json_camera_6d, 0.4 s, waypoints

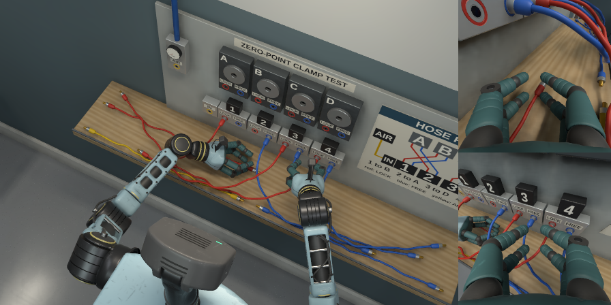R 206 47 1608, 2 -44 90, 100 4 0, 17, tips 19 -17 131, 19 16 131, -19 17 131, -19 -17 131. L 52 28 1783, 91 21 37, 2 85 -53, 17, tips 19 16 131, 19 -17 131, -19 -17 131, -19 17 131. Base. Camera 1559, 2 -53 -85
{"right": {"position": [0.206, 0.047, 1.608], "rotation": [0.040, -0.898, -0.438, 0.999, 0.044, 0.001], "gripper": 0.017, "thumb": [0.019, -0.017, 0.131], "index": [0.019, 0.016, 0.131], "middle": [-0.019, 0.017, 0.131], "ring": [-0.019, -0.017, 0.131]}, "left": {"position": [0.052, 0.028, 1.783], "rotation": [0.424, -0.488, -0.763, 0.021, 0.848, -0.530], "gripper": 0.017, "thumb": [0.019, 0.016, 0.131], "index": [0.019, -0.017, 0.131], "middle": [-0.019, -0.017, 0.131], "ring": [-0.019, 0.017, 0.131]}, "base": [0.000, 0.000, 0.000]}

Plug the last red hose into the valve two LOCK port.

{"right": {"position": [0.206, 0.047, 1.608], "rotation": [0.040, -0.898, -0.438, 0.999, 0.044, 0.002], "gripper": 0.017, "thumb": [0.019, -0.017, 0.131], "index": [0.019, 0.017, 0.131], "middle": [-0.019, 0.017, 0.131], "ring": [-0.019, -0.017, 0.132]}, "left": {"position": [0.052, 0.031, 1.789], "rotation": [0.425, -0.488, -0.763, 0.022, 0.848, -0.530], "gripper": 0.017, "thumb": [0.019, 0.016, 0.131], "index": [0.019, -0.017, 0.131], "middle": [-0.019, -0.017, 0.131], "ring": [-0.019, 0.017, 0.131]}, "base": [0.000, 0.000, 0.000]}
